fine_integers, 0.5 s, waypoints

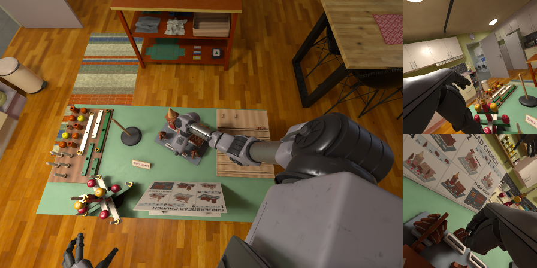R 422 -206 71, 13 11 -99, -8 99 10, 2, tips 15 39 124, 21 57 125, 5 55 125, -12 43 56, -28 40 51. L 394 238 394, 50 -28 -82, -87 -9 -49, 96, tips 15 12 123, 26 -105 124, 5 -106 125, -16 -106 122, -40 -102 103. Base. Head -59 69. Camera 189 -48 1001, 19 -31 -93, -85 -52 0
42170,-20590,7129,-1180,30034,1554,185,1528,3889,12381,2128,5655,12497,500,5493,12501,-1176,4271,5583,-2775,4014,5062,39425,23783,39390,-20379,20037,-8587,9600,1502,1197,12309,2592,-10542,12444,500,-10619,12530,-1611,-10633,12168,-3972,-10202,10319,0,0,0,-10225,12015

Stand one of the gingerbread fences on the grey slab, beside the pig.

42033,-20491,6372,-1182,30004,1501,0,1612,4950,11985,2117,5154,12330,500,4994,12234,-1161,4234,5615,-2743,3981,5084,39430,23760,39412,-20381,20048,-8599,9600,1500,1194,12310,2592,-10540,12445,500,-10616,12531,-1611,-10632,12169,-3972,-10201,10319,3,2,0,-10215,12014
